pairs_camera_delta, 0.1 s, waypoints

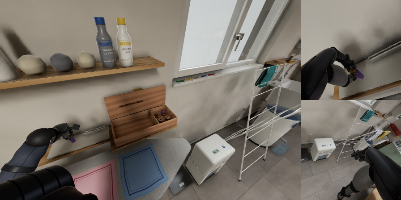R 584 145 32, 0 83 56, 44 -51 74, 96, tips 15 -12 123, 21 106 124, 4 106 125, -13 107 122, -28 104 102. L -461 208 575, -10 71 70, 50 64 -58, 8, tips 15 -35 124, 24 -58 125, 6 -58 126, -10 -43 56, -22 -42 51. Base. Head 26 34. Camera 1580, 0 -83 -56

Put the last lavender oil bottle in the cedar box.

R: position x=+0 y=+0 z=+1 | L: position x=+43 y=-32 z=+5 rotation rx=+0.2 ry=-0.2 rz=+0.1 grip=-8 thumb thumb_x=+0 thumb_y=-13 thumb_z=-4 index index_x=-1 index_y=+5 index_z=-2 middle middle_x=+0 middle_y=+7 middle_z=-3 ring ring_x=+0 ring_y=+0 ring_z=+0 little little_x=+1 little_y=+1 little_z=+0 | base forward=+0 left=+0 turn_left=+0.0 | head pan=-1.0 tilt=+0.8
